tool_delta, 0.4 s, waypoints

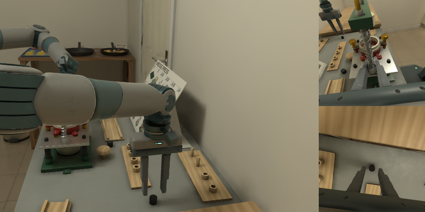R 5 477 636, 0 100 0, -96 0 -26, 41. L -330 410 975, 20 56 -81, -97 1 -24, 24. Base. Camera 1326, 1 35 94, 100 -4 0

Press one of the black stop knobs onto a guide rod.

R499500509 L498501501500500500490 B500500500
